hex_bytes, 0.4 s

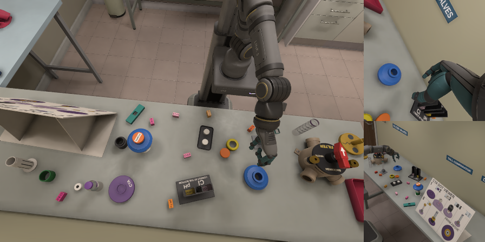R 252 510 117, -13 98 -16, 21 -13 -97, 28, tips 13 12 104, 13 67 106, 5 37 62. Base. Camera 680, 3 91 42, 100 -3 0

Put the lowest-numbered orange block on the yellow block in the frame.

7F57FF803800800800A7E80080080080080080080080080079190C800
